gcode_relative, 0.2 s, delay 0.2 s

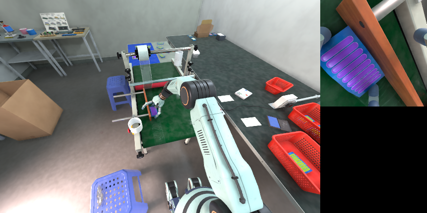R 584 207 60, -7 60 -80, 82 50 30, 120, tips 0 -70 147, 57 33 147, -58 34 146. Base. Head -7 50. Camera 51 200 734, 64 -8 -77, -13 -99 0

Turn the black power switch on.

G91 G1 X0.1 Y0.0 Z2.1 A0.0 B0.0 C0.0 S118.6
